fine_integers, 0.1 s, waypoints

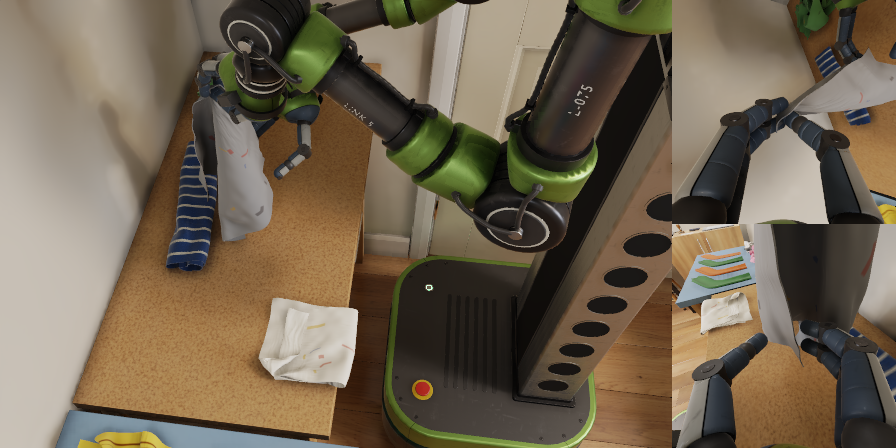R 466 14 874, 29 88 -38, 95 -31 0, 36, tips 0 -27 146, 12 26 147, -12 26 147. L 500 66 1086, 63 -50 -60, -44 41 -80, 0, tips 0 4 145, 12 -4 148, -12 -4 147. Base. Camera 232 682 1697, 10 -56 -82, -99 -14 -3
46594,1435,87390,-17606,-12698,-11815,3583,0,-2705,14560,1151,2584,14662,-1151,2592,14675,50008,6618,108588,-10294,22718,-11072,0,0,360,14526,1151,-403,14764,-1152,-425,14720,0,0,0

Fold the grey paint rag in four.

46855,1218,87309,-17146,-13131,-11524,2638,0,-2194,14560,1152,2084,14662,-1151,2084,14675,49956,6585,108559,-10424,22748,-11165,0,0,-1842,13225,1151,1542,13742,-1151,1448,13732,-19,31,1
